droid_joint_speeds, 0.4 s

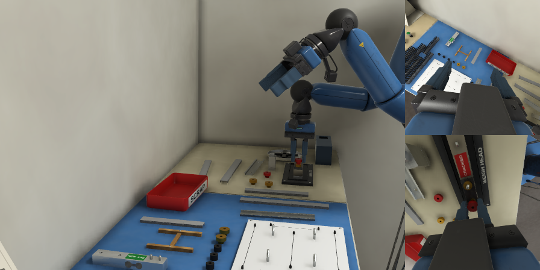R joints -28 11 87 0 -98 115, 456 -18 78, 0 0 -100, -100 -5 0, 24. L joints 26 2 140 0 -93 0, 479 408 362, 68 33 -66, 43 -90 0, 94. Torso joints 830. Base. Camera 268 1574 497, 31 -93 -21, -95 -31 0

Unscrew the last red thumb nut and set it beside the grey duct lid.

[0.00, 0.00, 0.00, 0.00, 0.00, -2.22, 1.00, 0.00, 0.00, 0.00, 0.00, 0.00, 0.00, 0.00, 0.000, 0.000, 0.000, 0.000]
